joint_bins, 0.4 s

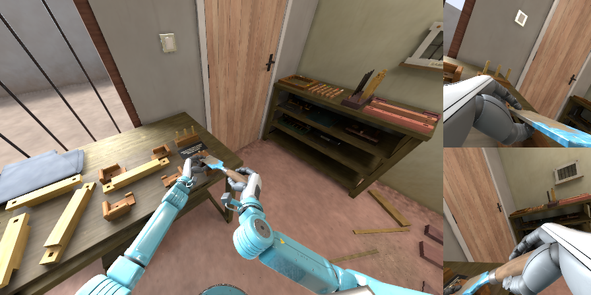R joints 11 20 -52 129 -51 -83 128, 449 -110 152, 80 37 -46, 48 -86 15, 25, tips 11 22 124, 21 61 124, 4 64 125. L joints 25 2 -30 73 -28 -9 108, 606 -10 63, 48 -81 -33, -88 -44 -18, 16, tips 20 -27 124, 17 -73 127, 7 -44 74. Torso joints 315. Base. Head -9 43. Camera 142 -13 577, 73 -11 -68, -15 -99 0

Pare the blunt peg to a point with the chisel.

130 127 129 122 128 133 132 27 130 129 129 128 128 128 128 128 128 132 129 128 123 130 130 129 11 125 128 127 128 131 127 128 128 128 128 128 128 128 128 128
